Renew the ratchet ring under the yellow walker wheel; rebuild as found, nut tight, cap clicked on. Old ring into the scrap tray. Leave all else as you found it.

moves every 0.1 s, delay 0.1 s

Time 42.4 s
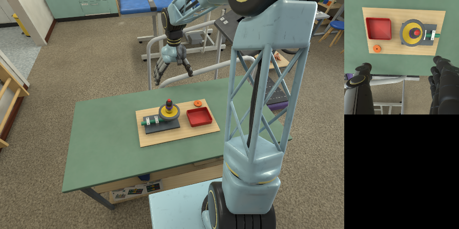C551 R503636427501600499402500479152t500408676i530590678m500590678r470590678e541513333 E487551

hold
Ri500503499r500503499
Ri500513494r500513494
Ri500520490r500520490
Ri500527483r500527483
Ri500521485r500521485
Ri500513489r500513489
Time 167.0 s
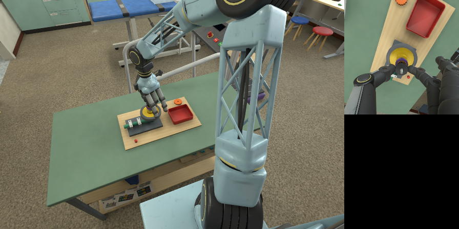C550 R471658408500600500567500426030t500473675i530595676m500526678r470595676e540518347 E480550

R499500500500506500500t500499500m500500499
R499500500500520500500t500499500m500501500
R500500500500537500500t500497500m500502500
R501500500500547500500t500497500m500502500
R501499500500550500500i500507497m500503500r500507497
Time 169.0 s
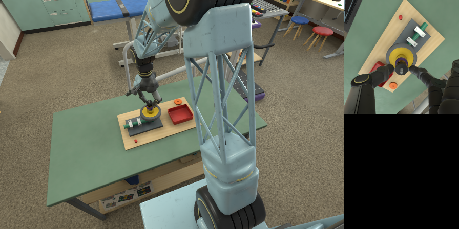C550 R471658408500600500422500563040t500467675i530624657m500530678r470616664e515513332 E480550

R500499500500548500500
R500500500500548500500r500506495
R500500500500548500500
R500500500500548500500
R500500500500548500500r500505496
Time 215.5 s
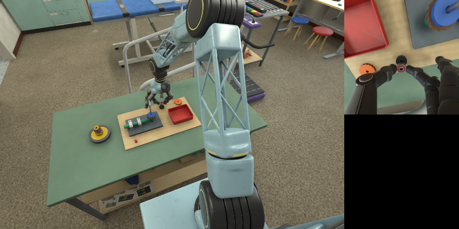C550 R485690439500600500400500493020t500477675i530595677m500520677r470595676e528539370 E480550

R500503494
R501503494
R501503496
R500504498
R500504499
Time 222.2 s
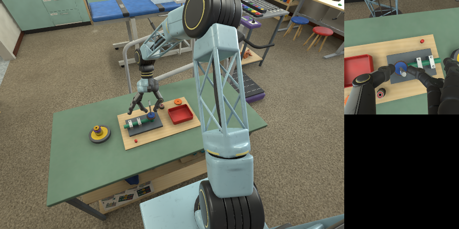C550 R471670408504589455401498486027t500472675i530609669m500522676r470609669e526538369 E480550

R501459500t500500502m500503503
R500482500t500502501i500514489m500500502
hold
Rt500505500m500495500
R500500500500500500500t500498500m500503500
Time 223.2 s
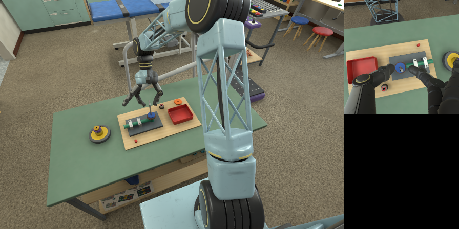C550 R471662408505589455401498486039t500468676i530625657m500530678r470624657e527534365 E480550

R500527500
R500514500
R500506500
R500502500500500500500
hold
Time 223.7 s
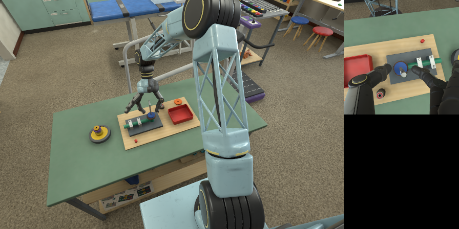C550 R471674409505589455401498486052t500461676i530625657m500537678r470624657e526540371 E480550

hold
hold
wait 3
R500508500
R501515500
R501518500
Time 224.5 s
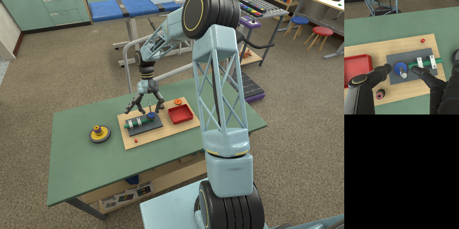C550 R471676409505589455401498486052t500461676i530625657m500537678r470624657e526541371 E480550

R500515500
R500511499
R500508500
R500504500
R500502500
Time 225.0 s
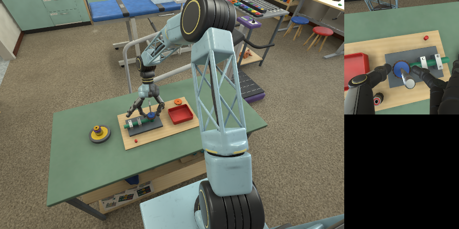C550 R471682408505589455401498486052t500461676i530625657m500537678r470624657e525544374 E480550

hold
R500500500
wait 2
Rt500503500m500497500
Rt500505500m500495500
hold
Rt500505500m500495500
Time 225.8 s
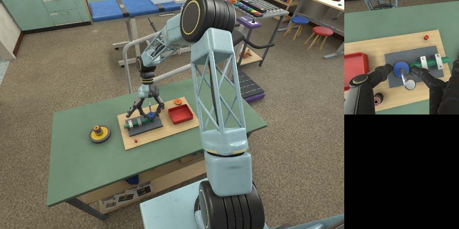C550 R471683409505589455401498486047t500464676i530625657m500534678r470624657e525545375 E480550

Rt500502499i500499501m500496499
Rt500504499i500495504m500492498r500497502
R500499500i500493506r500495504
R500497500t500505499i500492506m500492498r500494505
R500491500i500492506r500492506
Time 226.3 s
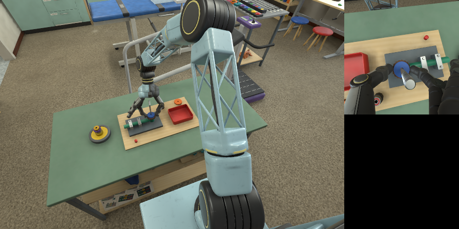C550 R471682409505589455401498486043t500465676i530620661m500531677r470621660e525544374 E480550

R500483500t500505499i500493505m500495499r500493506
R500474500t500505499i500495504m500495499r500494504
R500466500t500505499i500495504m500494499r500496503
R500462500t500505499i500494504m500494499
R500461500t500498501i500514489m500504502r500513490
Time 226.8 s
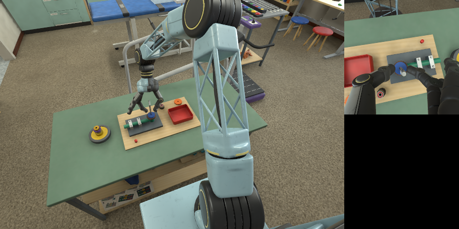C550 R471670409505589455401498486027t500472674i530610668m500522676r470612667e526539370 E480550

R501471500t500500502m500502503
R500485500t500501502m500500502
Rt500503501i500504496m500496501
Rt500505500m500495500
Rt500505500m500495500
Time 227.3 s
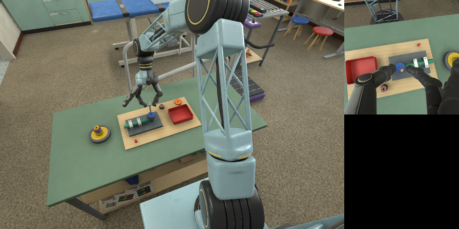C550 R471661408505589455401498486025t500474676i530624657m500522678r470624658e527534365 E480550

Rt500505500m500494500
R500505500t500497500m500506500
R500515500t500492500m500511500
R500524500t500488500m500514500
R500529500t500488500m500513500
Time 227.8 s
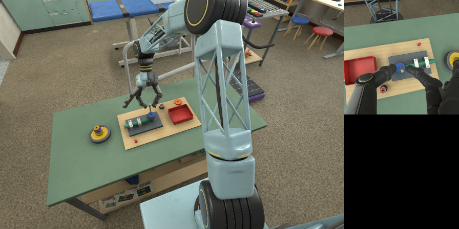C550 R471665409505589455401498486029t500473676i530624657m500525678r470624658e527535366 E480550

R501529500t500490500m500510500
R501529499
R501525500
R500521499
R500514500
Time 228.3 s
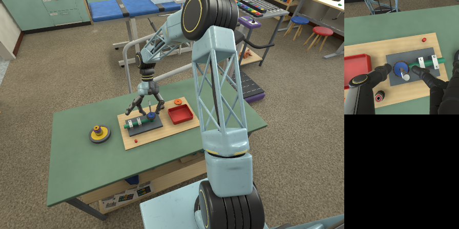C550 R471678408505589454401498486052t500461676i530624657m500537678r470624658e525542372 E480550

R500510500
R500506500
hold
hold
R500500500
hold
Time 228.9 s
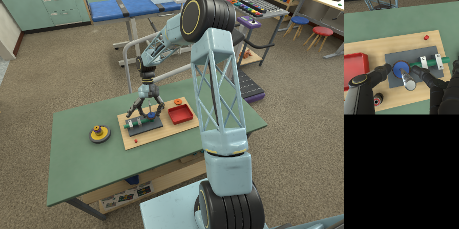C550 R471682408505589455401498486053t500461676i530624657m500537678r470624658e525544374 E480550

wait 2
Rt500502500m500497500
Rt500505500m500494500
Rt500505500
Rt500505500m500494500
Rt500502499i500500501m500496498
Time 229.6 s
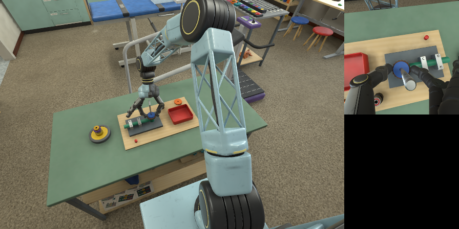C550 R471683408505589455401498486047t500464676i530624657m500534679r470624658e525544374 E480550

Rt500506498i500496504m500490497r500498502
Rt500507498i500493506m500488497r500494505
Rt500505499i500493506m500493499r500493506
Ri500493506
Ri500494505m500495499r500496503
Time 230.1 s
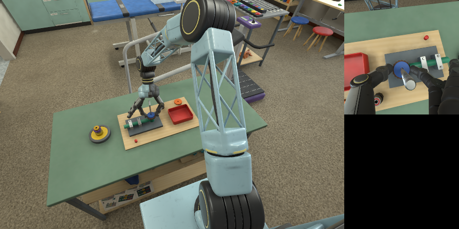C550 R471682409505589455401498486042t500465676i530619662m500531678r470619662e525544374 E480550

Ri500497502r500498501
Ri500501499r500499501
Ri500502498r500497502
Ri500499501
Ri500497502r500499500
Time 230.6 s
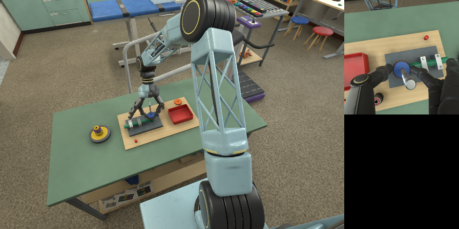C550 R471682409505589455401498486042t500465676i530615665m500531678r470616665e525544374 E480550

R500500500r500498501
Ri500500499r500498501
R500499500t500505499i500499501m500494499
Ri500498501m500493499
hold
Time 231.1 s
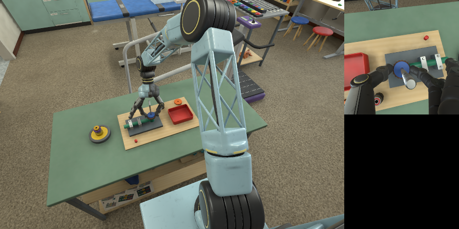C550 R471682409505589455401498486041t500466676i530613666m500530678r470611667e525544374 E480550

Rt500506499
R500500500i500499501m500494499r500499501
Rt500507499i500498502m500493499r500497502
Ri500497502
Rt500506499m500491498r500496502
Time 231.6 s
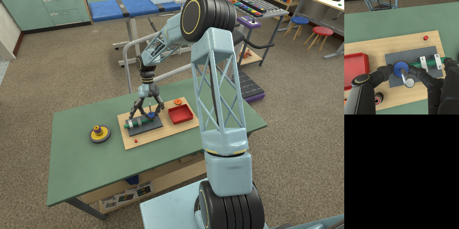C550 R471682409505589455401498486036t500469675i530610668m500527678r470610668e525544374 E480550

Rt500507498i500498501m500490497r500496502
Ri500496502m500488497r500495503
Rt500508498i500495503m500487496r500495503
R500500499t500508498i500494503m500486496r500494503
R500499499t500509498i500494503m500485496r500494503
R500498500t500507499i500494503m500488497r500495503
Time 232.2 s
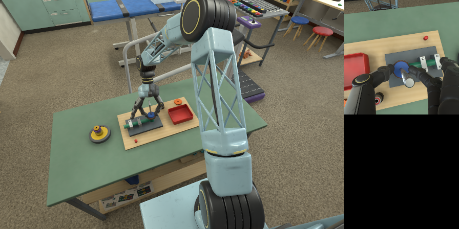C550 R471681408505589455401498486034t500470675i530603673m500527678r470602673e525544374 E480550

R500497500t500504499i500495503m500493498r500496502
R500496500t500503499i500499500m500494498r500499500
R500494500i500502499r500503499
R500493500i500504498r500505498
R500492500i500504498r500504498
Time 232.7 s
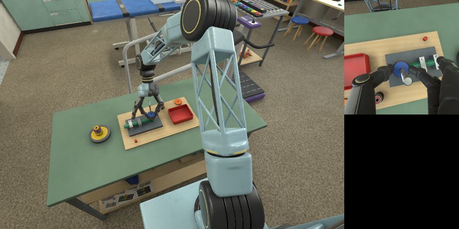C550 R471680408505589455401498486035t500469676i530598675m500527678r470598675e525543373 E480550

R500492500
R500493500
R500495500
hold
hold
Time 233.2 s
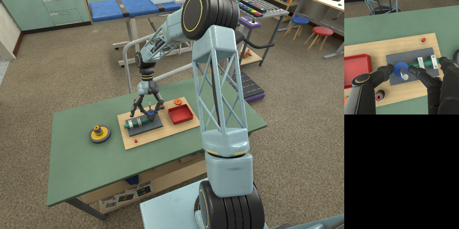C550 R471676408505589455401498486035t500469676i530601673m500527677r470601673e525541372 E480550

hold
R501488500
R500476500
R500463500
R500459500
R500456500t500505499i500501500
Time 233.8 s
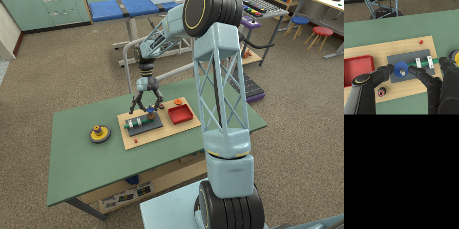C550 R471668408505589455401498486035t500469675i530601673m500527677r470601673e526537368 E480550

R500456500t500506499i500498501m500492498r500498501
R501457501t500507499i500496502m500490498r500496502
R502462503499499500500t500507498i500495502m500489497r500495502
R503476509499497500500t500508498i500496502m500487496r500496502
R504494516500496500500t500509497i500497502m500486495r500497502
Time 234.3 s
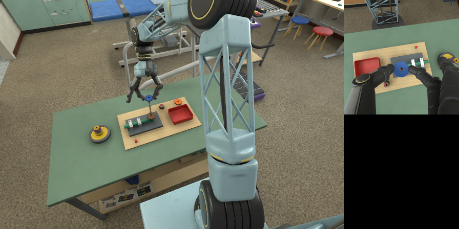C550 R472646409505589455401498485034t500469676i530599674m500527678r470598674e528528359 E480550

R506515522500494500500
R508528524499492500500t500506498i500498501m500490497r500498501
R508535525499491500500t500505499m500492498
R507536525500491499500t500506499m500491498
R507535525501491500500t500507499m500489497
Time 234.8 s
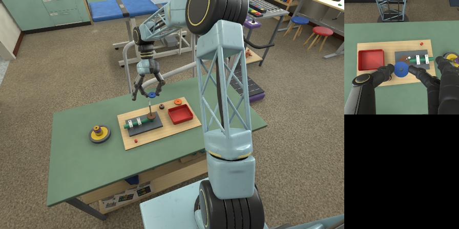C550 R475653419509589455403497474034t500469675i530595677m500527678r470595676e527537368 E480550

R507535525501491500500t500508498m500487496
R509535526501491500500t500509497m500486495
R508535525501491500500
R508535525501492500500
R507534523501493500500m500486496
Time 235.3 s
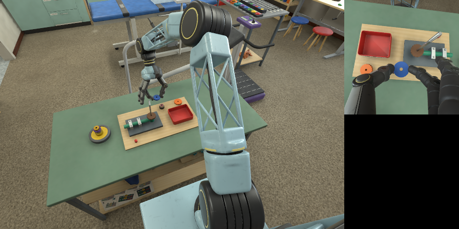C550 R479671432516589457409497459034t500470676i530595677m500526677r470594676e524552380 E480550

R506527519501495500500
R504519514
R503510508
R501505503t500506499m500490498
Rt500503500i500501499m500494499r500501499
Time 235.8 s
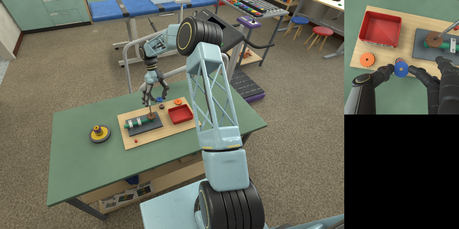C550 R481683441519589458412497453034t500470675i530595677m500527677r470594676e522563387 E480550

R500500500i500504498r500504498
Rt500504499i500505497m500494498r500506497
R501500500i500505497r500506497
hold
Ri500503499
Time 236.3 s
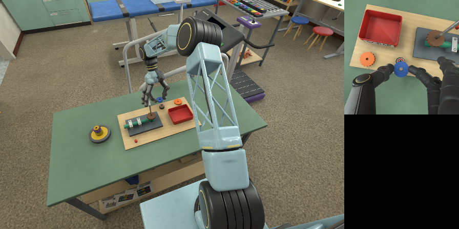C550 R482684441519589459412497453035t500469676i530599674m500527678r470599674e522563387 E480550

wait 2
R503503496
R505507492
R507510489
R506510490
R505510493
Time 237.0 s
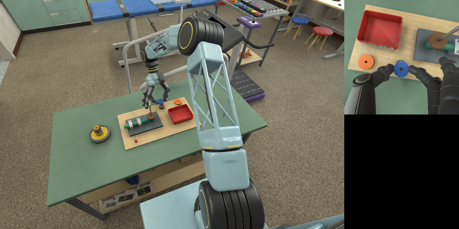C550 R483686439519589459412497453035t500469676i530602673m500527678r470601673e524562386 E480550

R502510496
R501508498
R500505499
R500502500
Rm500493498r500501500
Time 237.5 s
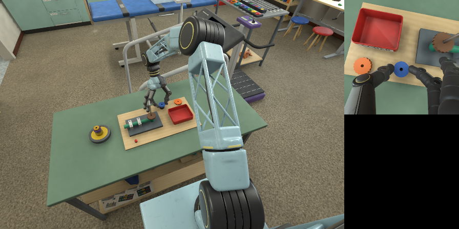C550 R485690437519589459412497453035t500469676i530602673m500527678r470601673e524563387 E480550

R500502500t500505499i500498501m500491498r500499501
Rt500506498i500496502m500490497r500496502
Rt500507498i500495502m500488496r500495503
Rt500508498i500495502m500487496r500495502
Rt500509498m500486496
Rt500504499i500500501m500493498r500499500
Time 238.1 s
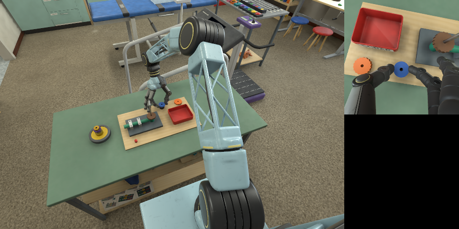C550 R485690437519589459412497453034t500470675i530597675m500527677r470597675e524563387 E480550

R500501500t500499500i500502499m500500501r500503499
Rm500501500
R500500500t500499500
Rt500499500m500501499
Rt500498500
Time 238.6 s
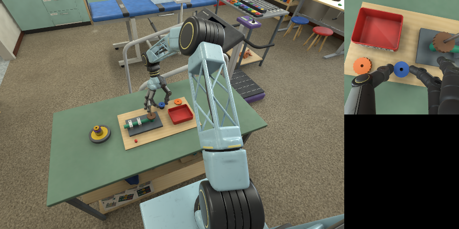C550 R485690437519589459412497453037t500468675i530598675m500529678r470599675e524563387 E480550

Rt500495500i500502499m500505500r500502499
R500498500t500491500i500513493m500509500r500513492
R500491500t500489500i500520488m500511501r500516490
R500481500t500492500i500519487r500518488
R500467500i500513490m500505500r500513491
